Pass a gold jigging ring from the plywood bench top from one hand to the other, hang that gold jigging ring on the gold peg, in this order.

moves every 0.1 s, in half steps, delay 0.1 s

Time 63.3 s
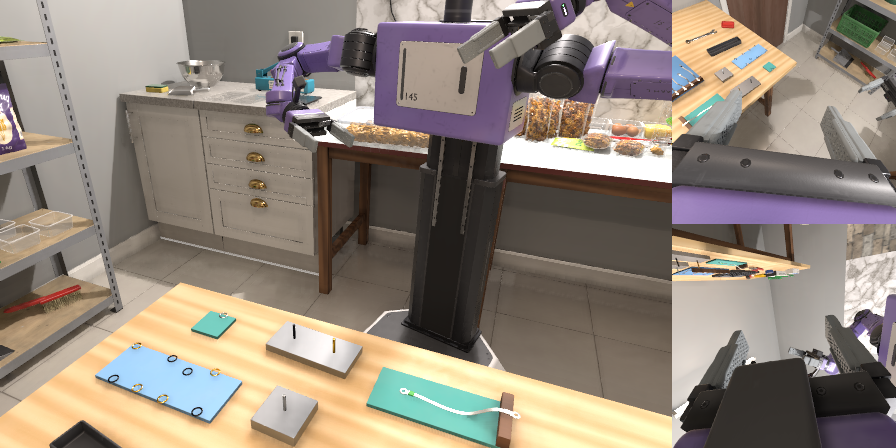C526 R500567494560525424577506564094e469535617 L553516432418554482481504598094e673525445

hold
B504500502
B513500505
B526500511
B538501516
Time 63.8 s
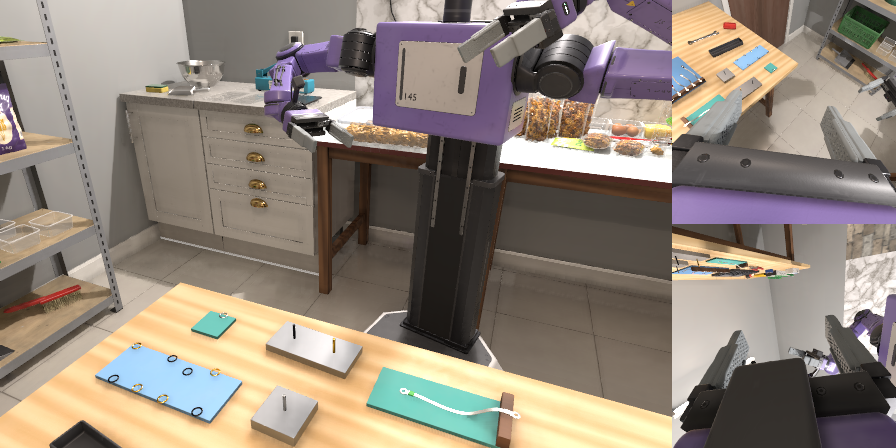C526 R499567491561525425576507564094e468535615 L553516430418554481480504598094e672525443

B549501521
B557501523
B562501525
R500500498 B564502527
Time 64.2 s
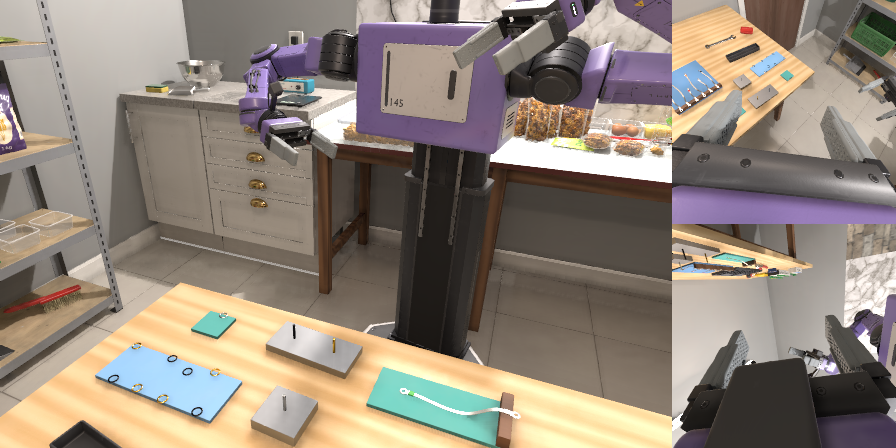C526 R489567468566525429572506569094e452535592 L547516410419554476474504597094e666525433

B564502527
L502500499 B561501525
B555501521
B546501519
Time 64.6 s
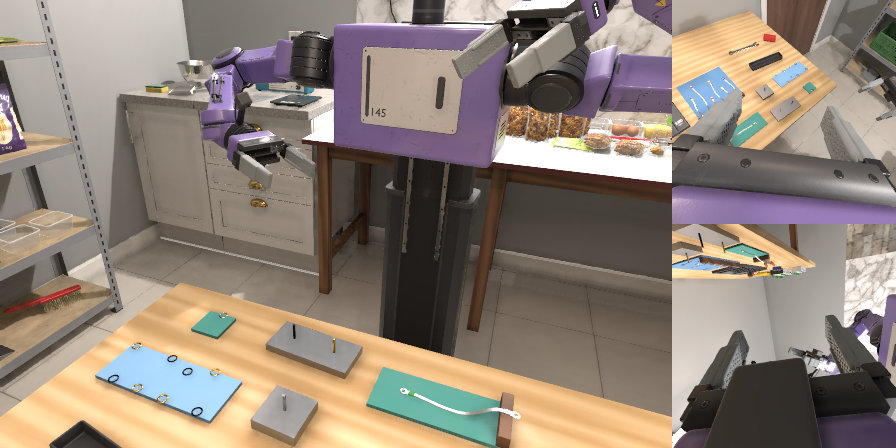C526 R480567438571525434567506574094e433535560 L542516385421554471467504594094e659525418

B535501515
R502498507 L502498507 B522500509
B509500503
hold
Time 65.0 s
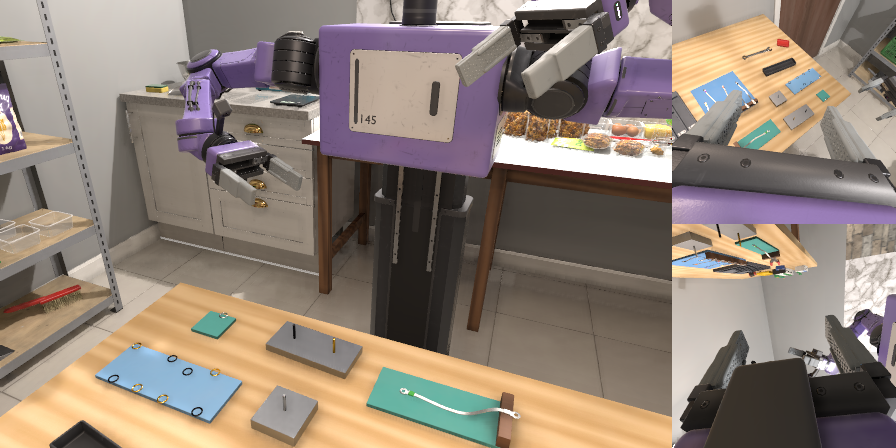C526 R476567424574525437564506577094e424535540 L540516373423554468463503593094e656525409

L502496509
hold
hold
hold
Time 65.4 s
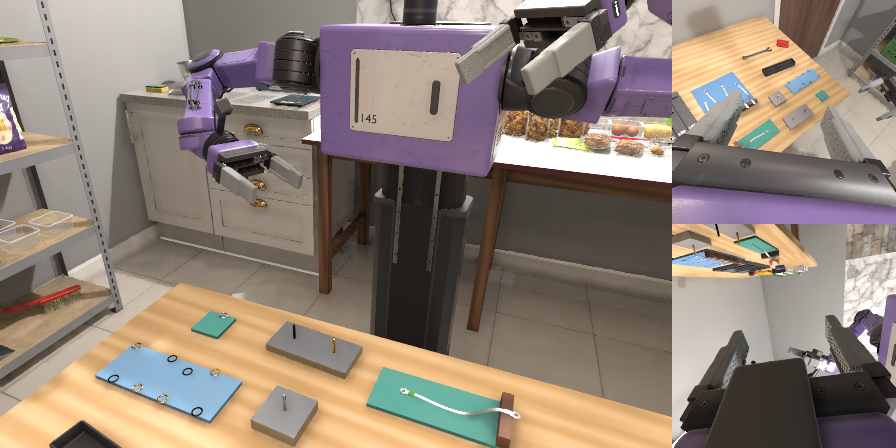C526 R477567425574525437564506577094e424535540 L541516374422554467463504593094e656525409

hold
hold
R497506489502496507460 L494504500507498496500
R494516474504492516460 L488512497517496492500
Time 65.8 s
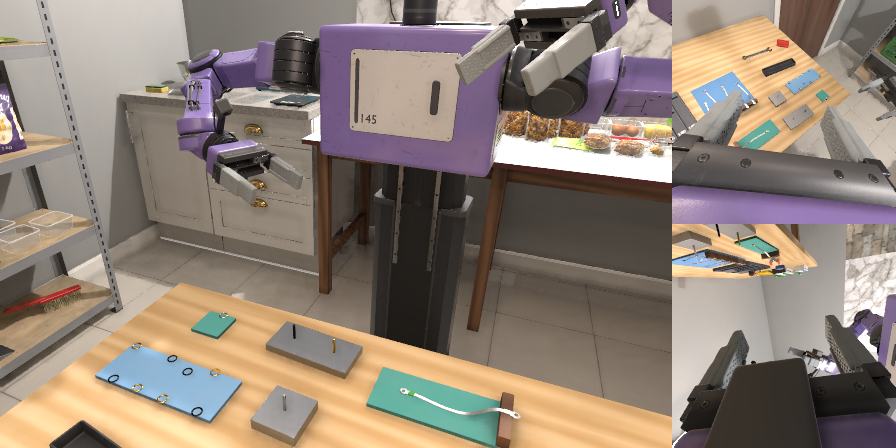C526 R477567425574525437564506577089e424535540 L541516374423554467463504593094e656525409

R489526454508486525461 L479522495530494489500
R484532442510482532500 L473528493536492487500
R482532433513480538500 L470532494541490484500
R482532433512480540500 L470532494542490482500
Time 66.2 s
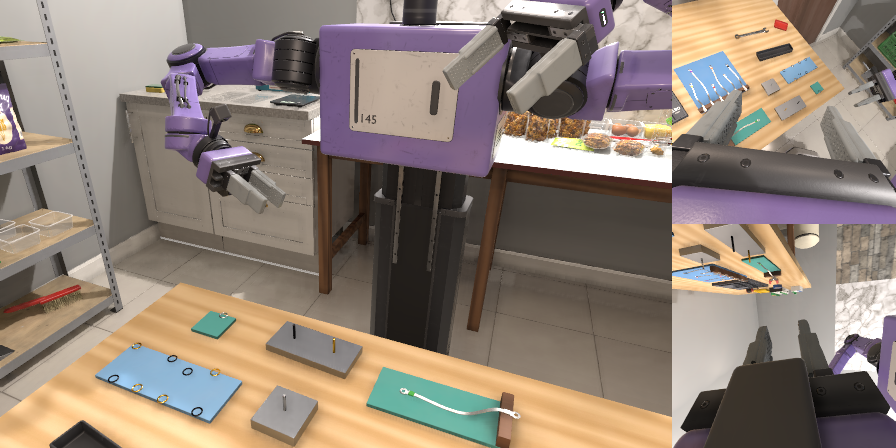C526 R475572417574539446555511583034e415531528 L537520373428565475460490591094e653519404

R483530431512482540500 L473532493542490482500
R482530433513482538500 L473534493543490484500
R480528433513480538500 L473534493543490484500
R480530433512480540500 L473534493543490484500
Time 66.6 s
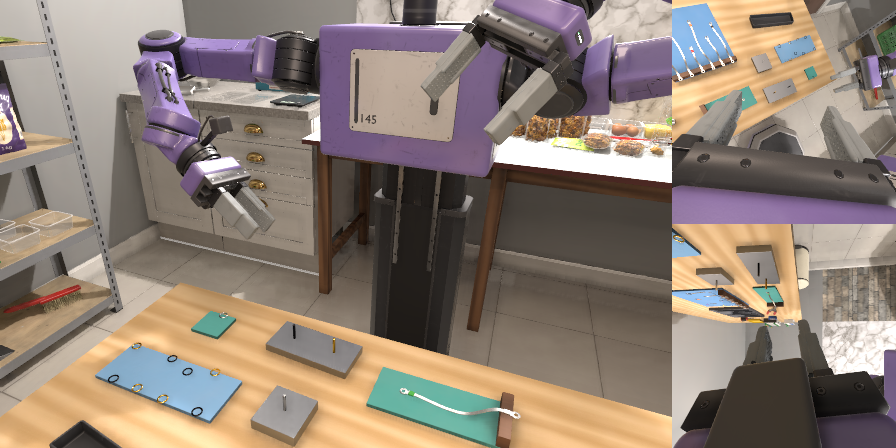C526 R472577405568561458541516590034e408523507 L532526372437577490452471583094e646509397

R480530433510480540500 L475534494542490482500
R482532433510480540500 L475536494542490482500
R482534435512480540500e525464387 L475536494541490484500
R482536435512480540500 L475536494541490484500
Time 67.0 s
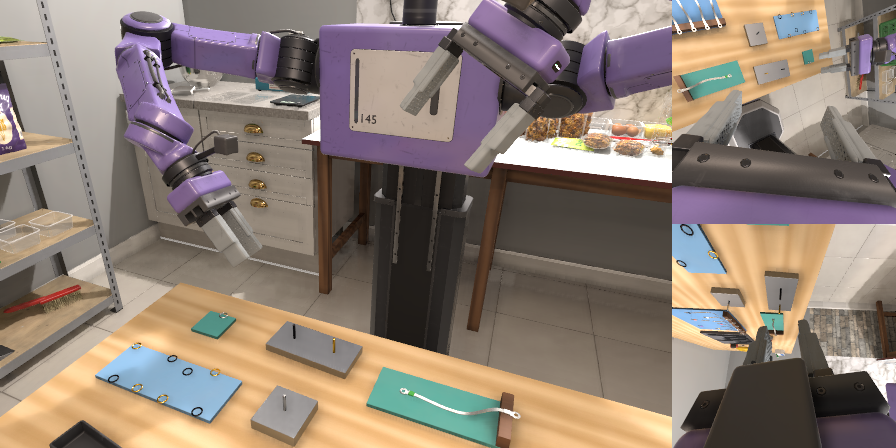C526 R468583393556578472524517595034e409514486 L527532371446584508443457570094e637502391

R482538435513480538500 L475536494541490484500
R481540437511480538500 L475536494541490484500
R482544440510480540500 L475536494541490484500
R483548444510480540500 L477536494543490484500
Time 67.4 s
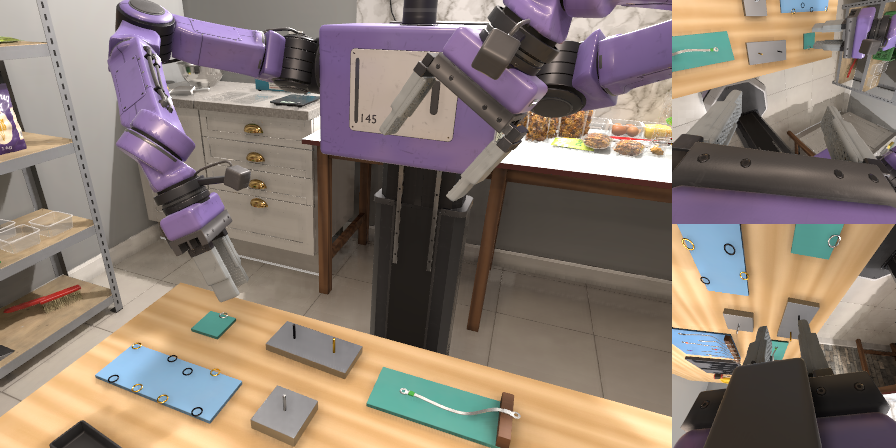C526 R465590381538591484508513599034e416509466 L523539370453584527434447553094e628499385

R484554448512480540500e563506407 L476536496543490484500
R485558453513480538500 L476536496541490484500
R488558460511482536500 L474536495541490484500
R491554469508484533500 L474534495542490482500
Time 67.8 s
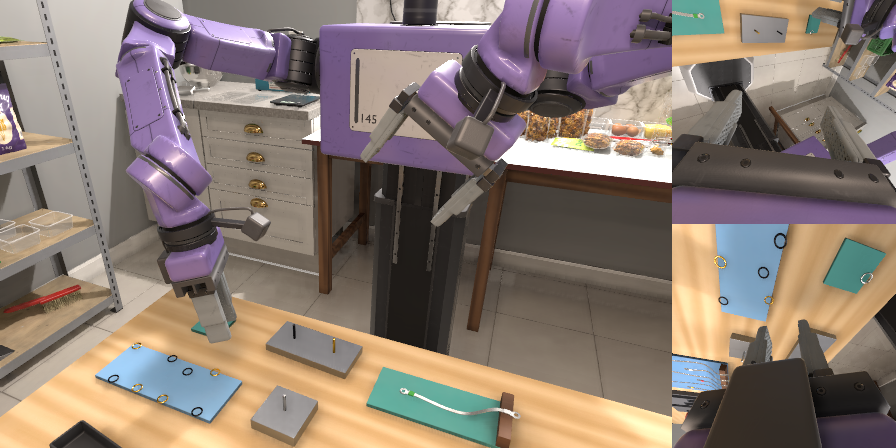C526 R462599372517598496493506600034e427509449 L518545369460579546426442534094e618500380

R493544478506488526500 L476534498542490482500
R497532487504492517500 L475534500541492484500
R498518493502496509500 L477532500539492485500
R498508500 L479528501534492488500
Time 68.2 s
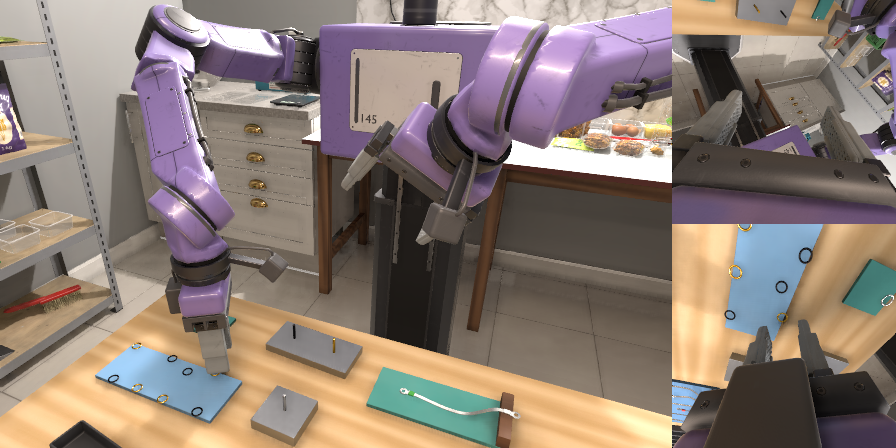C526 R461607368503600500485500599034e436512439 L514551368464569563418444515094e607504375

L484522500525494490500
L489516501518496494500
L496508501509498496500
hold
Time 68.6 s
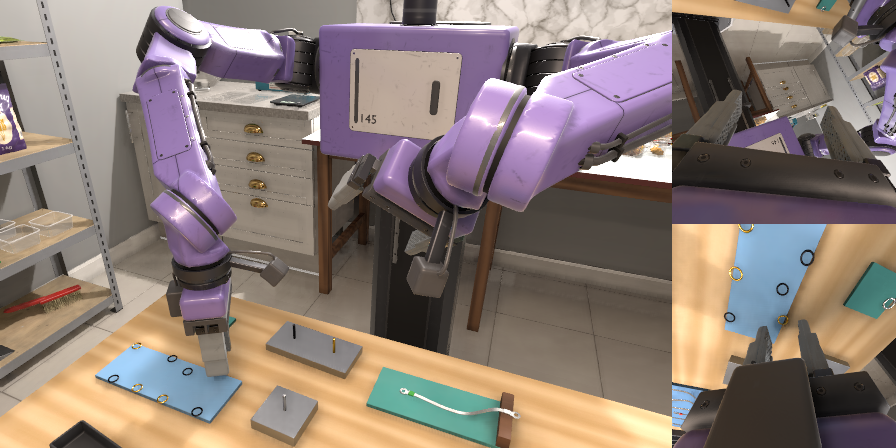C526 R461607368502600500485500599034e437513438 L511555368466560572415448504094e600508373

hold
hold
R500502500500500500489
R500506500
R500510500
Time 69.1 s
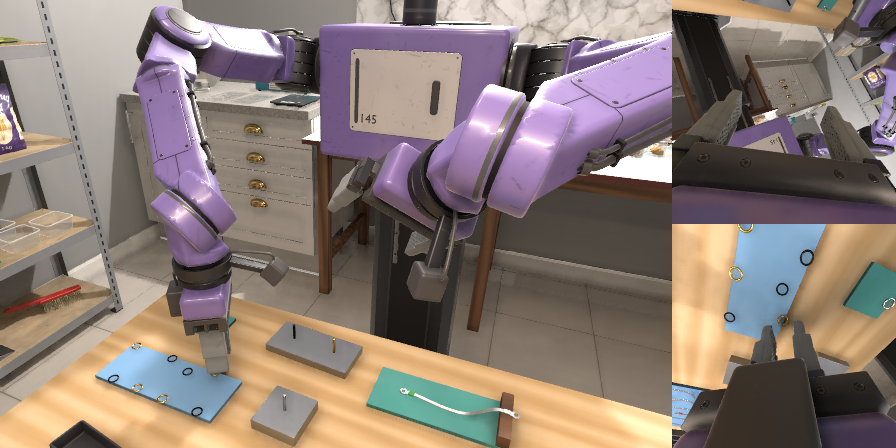C526 R461607368502600500485500599023e437513438 L511555368466560572415448503094e600508372

R500512500
R502512500
R502512500
R502510500
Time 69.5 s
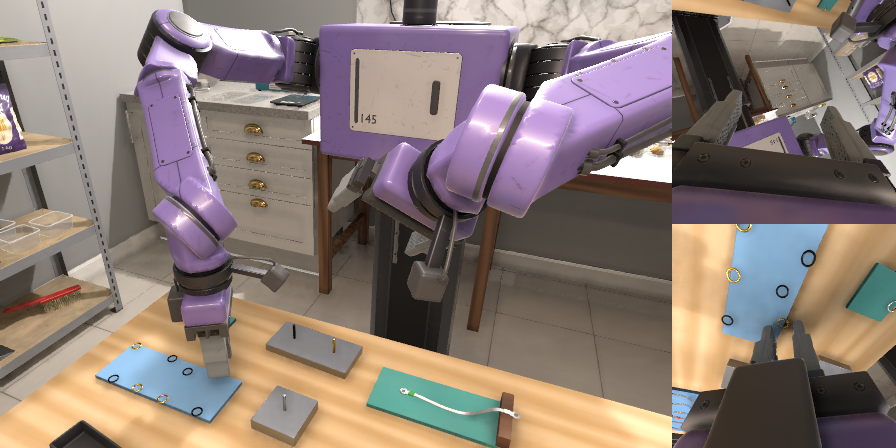C526 R461610368502600500485500599023e438514438 L511555368466560572415448503094e600508372

R500508500
R500508500
R500508500
R500506500
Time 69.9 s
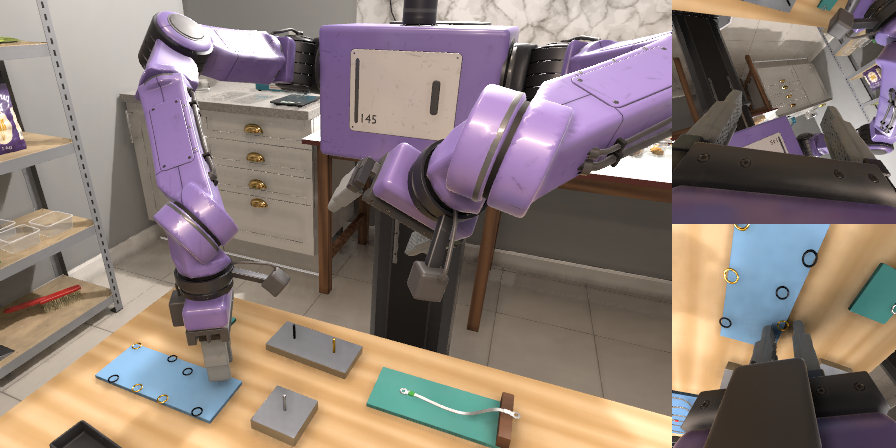C526 R461611368502600500485500599023e438515437 L511555368466560572415448503094e600508372

R500506500
R500506500e498510500
R500506500
R500500500
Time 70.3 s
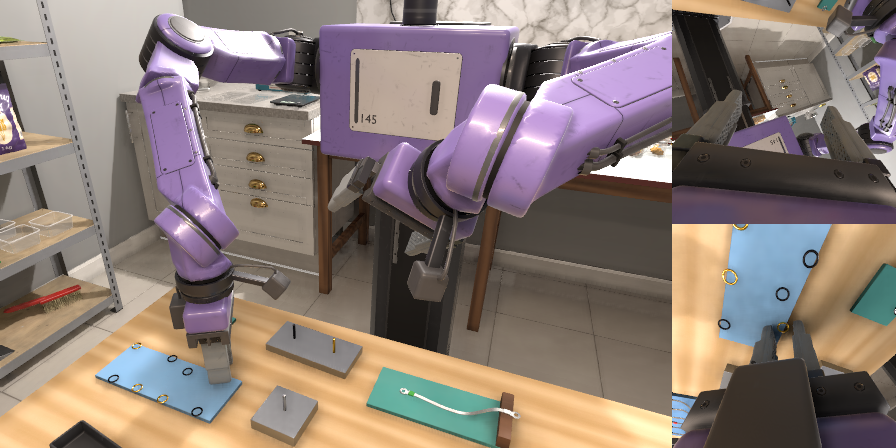C526 R461612368502600500485500599023e438515437 L511555368466560572415448503094e600508372

hold
hold
hold
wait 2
R500500500500500500487
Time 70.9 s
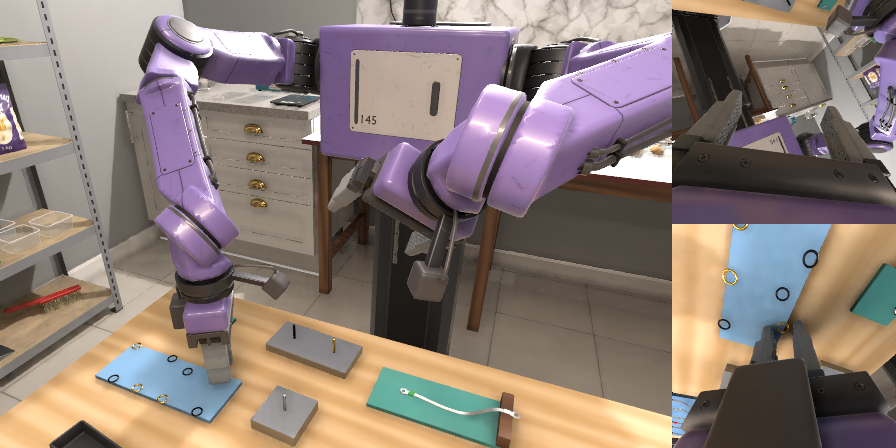C526 R461612368502600500485500599023e438516437 L511555368466560572415448503094e600509372

hold
hold
hold
R500502500500498500497
R500502500500498500497
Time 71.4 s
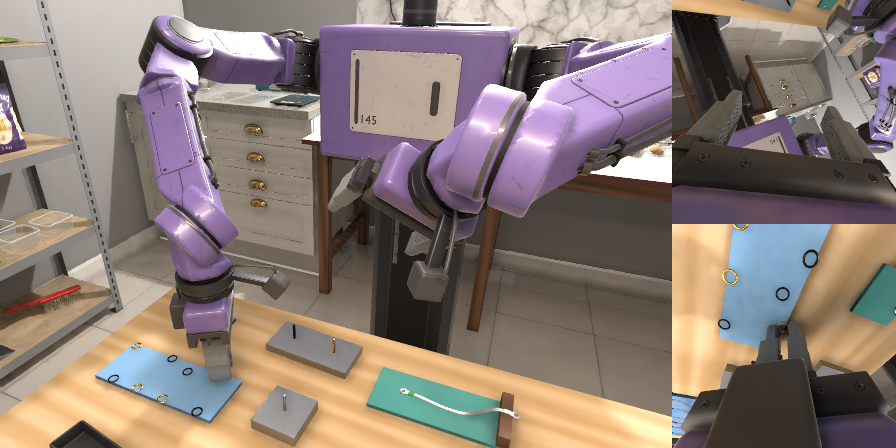C526 R461612368502600500485500599013e438516437 L511555368466560572415448503094e600509372

R500500500500500500506
hold
hold
hold
hold
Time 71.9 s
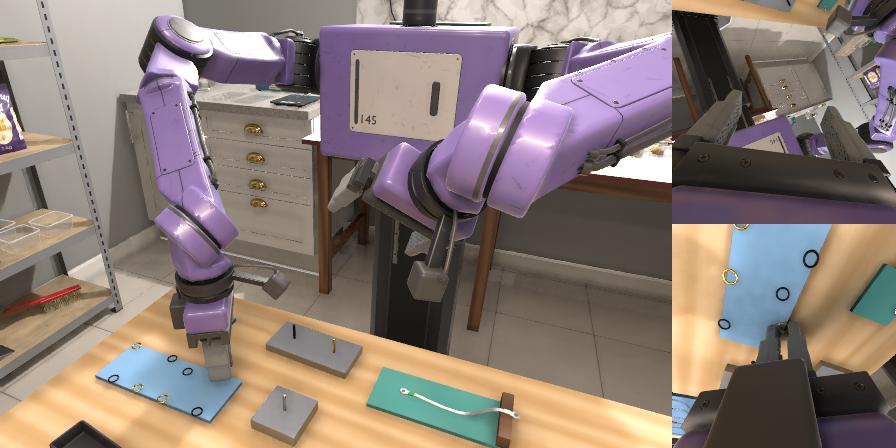C526 R461612368502600500485500599013e438516437 L511555368466560572415448503094e600509372

R501484502498498500500 L496506501507498496460
R505466503494498499500 L489514501517496492460
R514440508485496496500 L481524501530494489460
R525422517475492492500 L477528502536492487472
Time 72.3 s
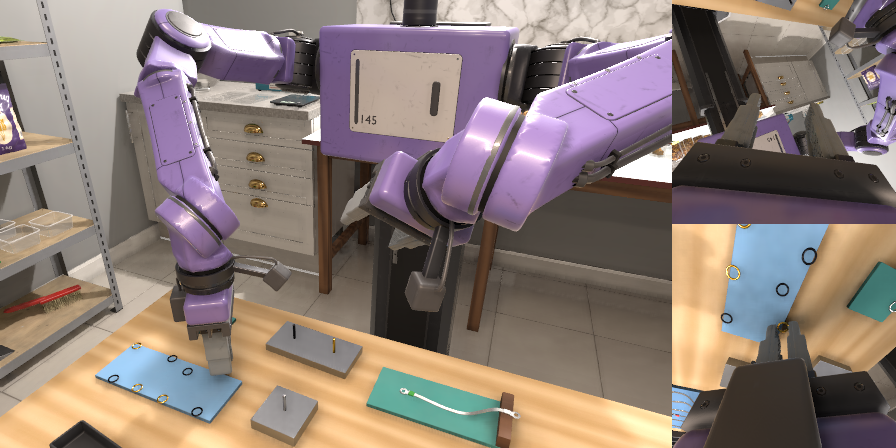C526 R462608368502600498484502599013e437514438 L510557368467557576413451499053e598510372

R541408525466490489500 L474530504541490484500
R552402530460488486500e453428579 L471530507542490482500
R563400535458486487500e456438582 L471530509544490482500
R567402536456486485500 L470528511543488484500
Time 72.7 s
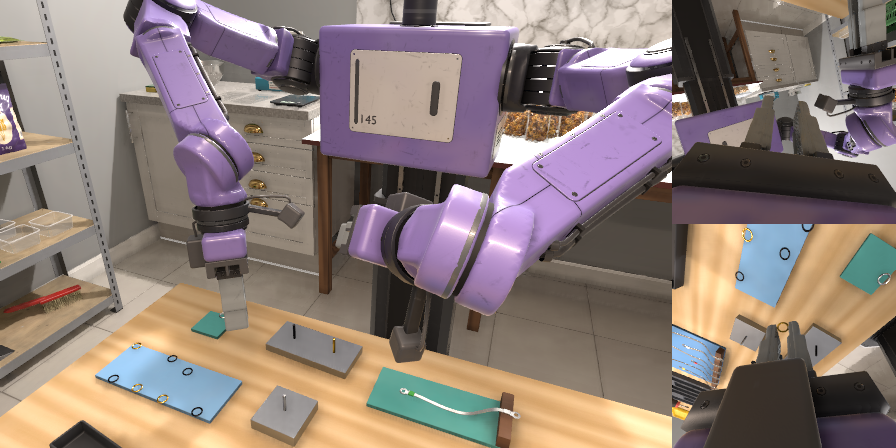C526 R469592372509597477479525595013e430501449 L506562369467539586409462483026e590517370

R571404537456486485500 L470524513543488484500
R573406535456486485500e479458573 L469518517541488484500
R576408534458486487500e484466564 L470510521542490482500
R574412532458486487500e483478558 L471504526542490482500
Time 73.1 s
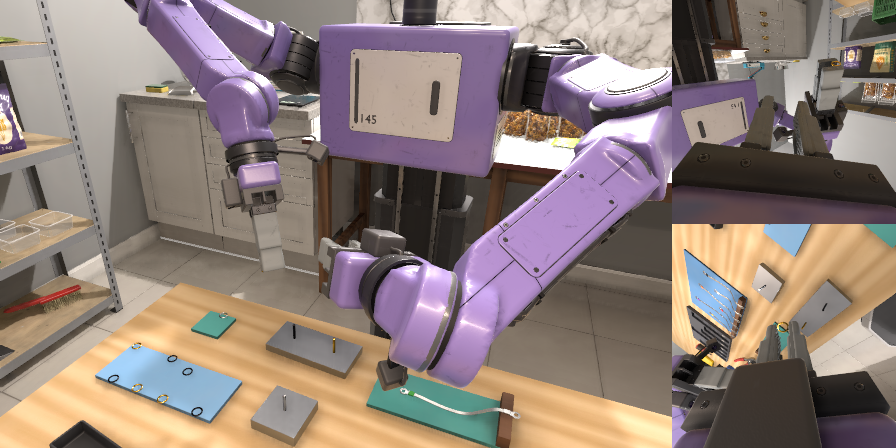C526 R481575379520586453474551582013e425492463 L500566371464519591408478468026e582526370

R568420524456488487500e479496548 L477496527539490483500
R558432515458488485500e472518538 L483492527535492486500e510534501
R542450505464490487500e471532524 L489488520527494490500e516530500
R526466496473492491500 L493490513518496494500e518524503
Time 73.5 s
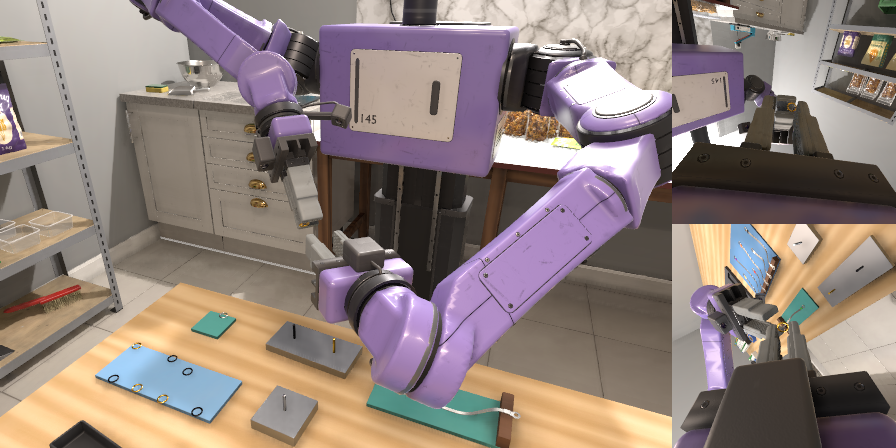C526 R493561383530569434474572564013e421490472 L496565376460502592408496460026e580532371

R512482493 L496494507511496497500
R505494495492498498500
hold
R500500500
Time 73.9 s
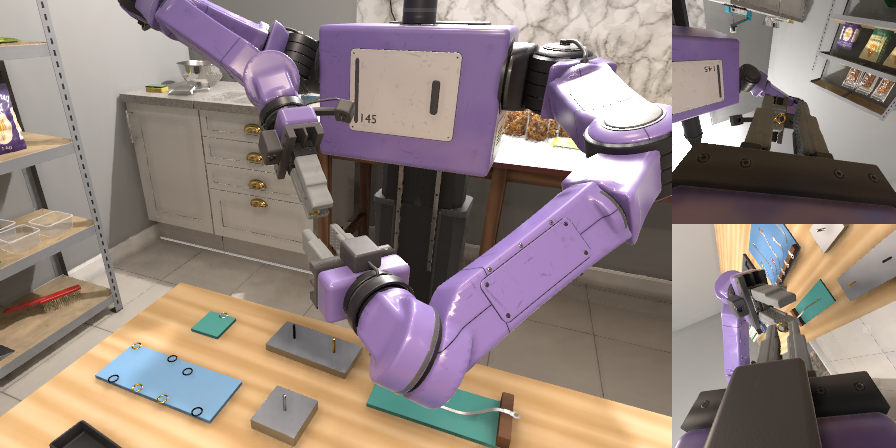C526 R495558382534562429474579556013e419494473 L495564377458496591409500458026e583535371

hold
hold
L498494508
L494488515498502500500
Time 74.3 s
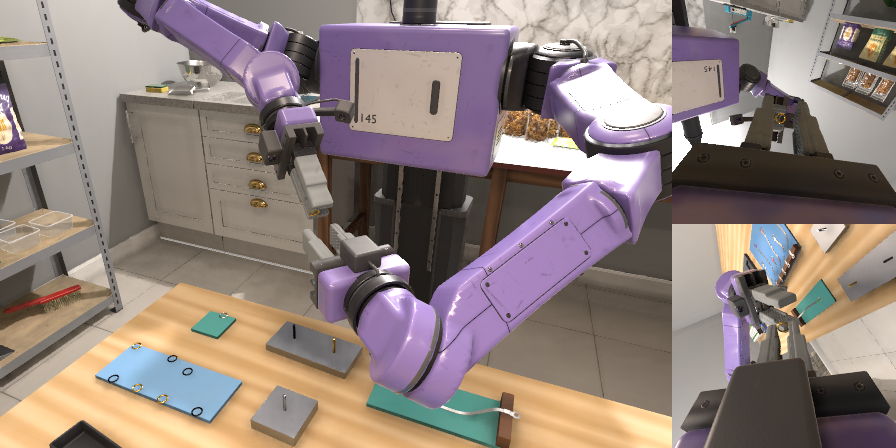C526 R495558382534561429474579556013e418495473 L495564377458496591409500458026e583535371

L493484521e511500499
L491482520e511506499
L494488515e516510502
L495490511e508508500
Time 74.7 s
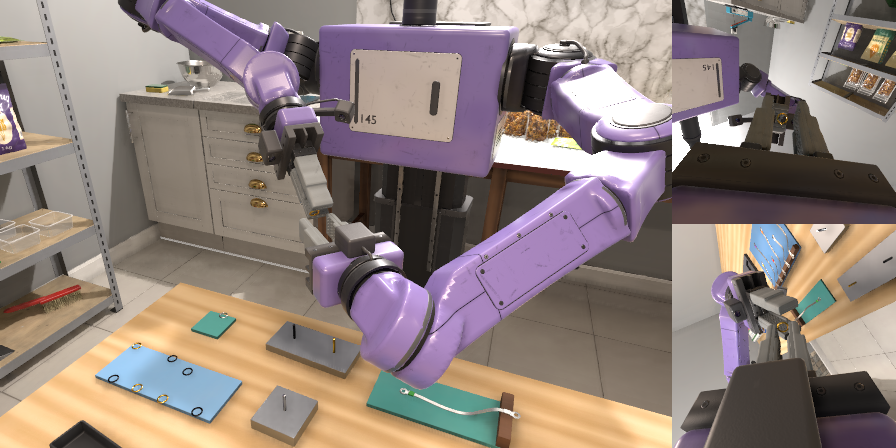C526 R495558382534562429474579556013e418495473 L494562381459497591409500459026e584535371

hold
hold
hold
hold
L500500500500500500484
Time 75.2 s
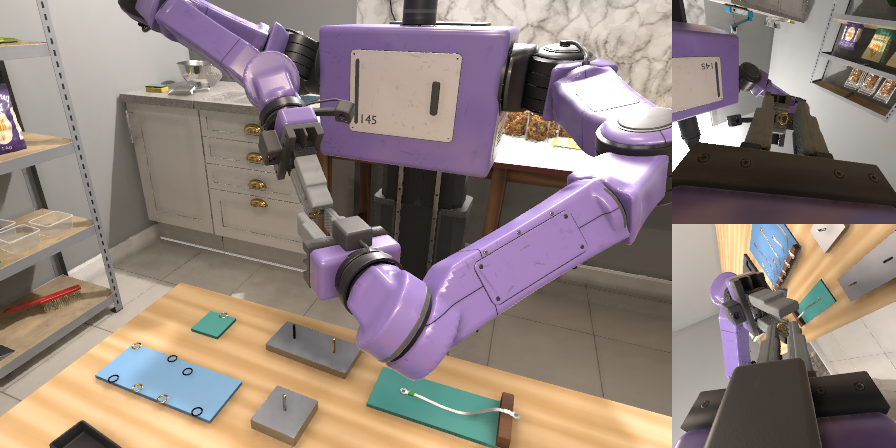C526 R495558382534562429474579556013e418495473 L493561382459497591409500459026e585536371

hold
hold
hold
L500500500500500500497
L500500500500500500497
L500500500500500500506
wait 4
R500500500500498500527
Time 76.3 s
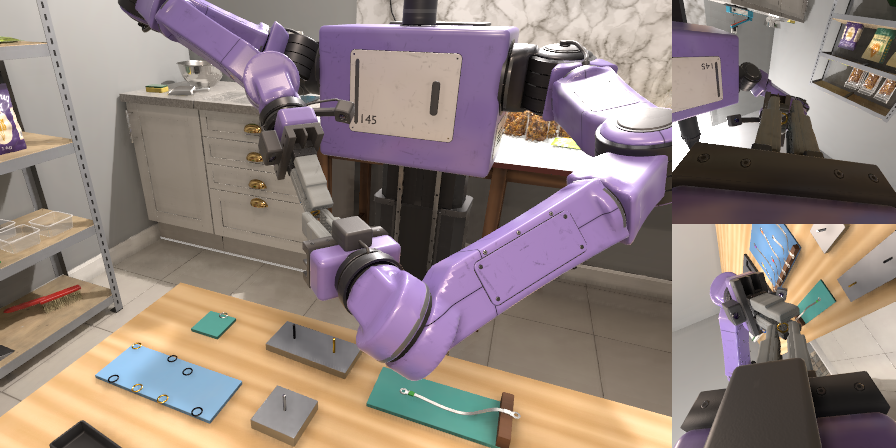C526 R495558382534562429474579556013e418495473 L493561382459497591409500459013e585536371

hold
hold
hold
R500498502 L502500499
R499496506 L503502497498500501500
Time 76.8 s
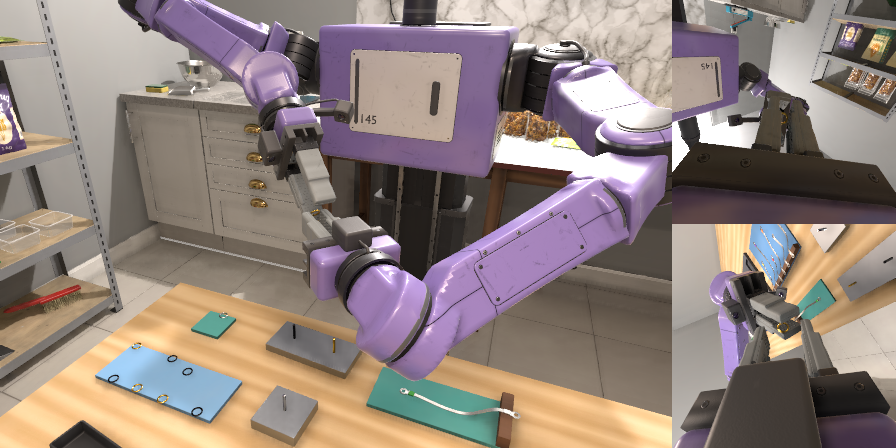C526 R495558382535562429474579556040e418495474 L493561382459497591409500459013e585536371

R495492513502500500500 L504506493491502502500
R491488520506500501500 L507512489481506503500
R488488530511500505500 L510518486470510503500
R484490537514500508500 L514524485464512505500
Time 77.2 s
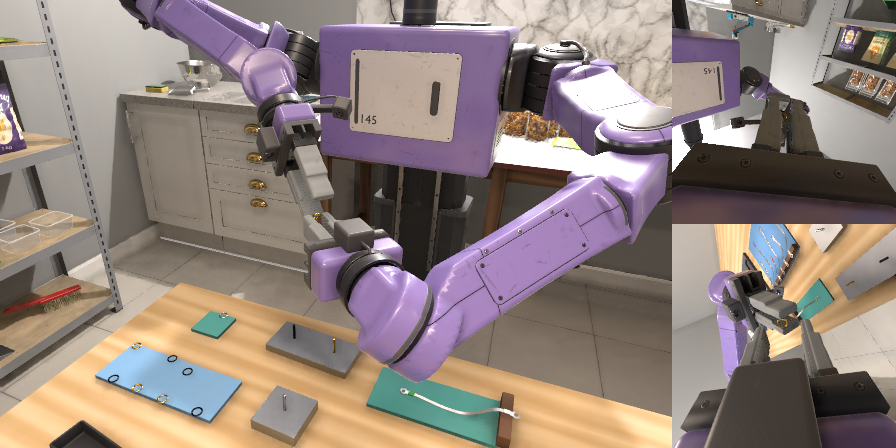C526 R494557383534562430474578557040e418493476 L494562380460501592408497460013e584535371

R483494541518500509500 L516526487457514506500
R481500541520500509500 L519528490455514505500
R481506541520500509500 L518528492455514505500
R481510541520500509500 L519530497455514505500
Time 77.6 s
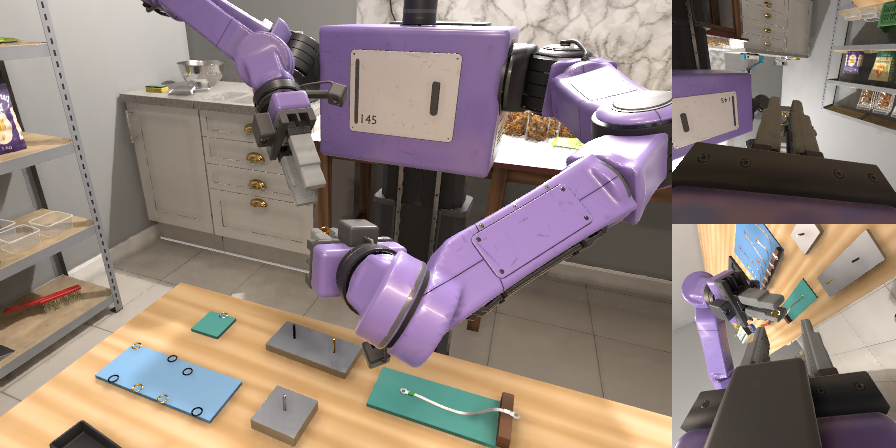C526 R491556390531571437470571564040e420487482 L497566378467522592406486470013e583531370

R481512541520500509500 L518530501455514507500
R481514541520500511500 L518528503455514507500
R483514541520500511500 L519528505455514505500
R483512541520500511500 L519526507455514505500
